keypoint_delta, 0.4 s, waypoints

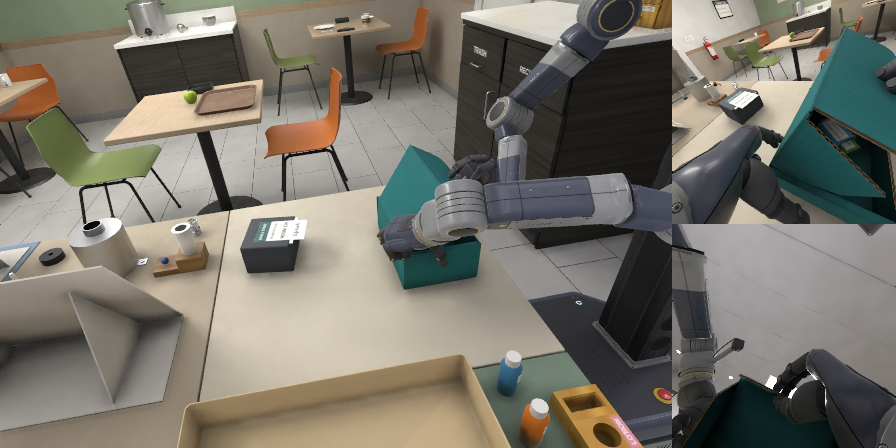R 198 396 691, -90 -20 -40, 20 -98 3, 0, tips 15 39 124, 24 53 125, 7 54 126, -10 43 56, -22 42 51. L 106 498 602, 21 93 29, 79 1 -62, 96, tips 15 10 123, 23 -105 125, 7 -105 125, -10 -40 66, -21 -39 60. Base. Camera 1363, -6 57 82, 99 11 0

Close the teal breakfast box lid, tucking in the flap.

R498500500497512500500496500t500495500i500505500m499505500r500500500l500500500 L501501500501499499502499501t500500501i503507502m500500500r500500500l500500500
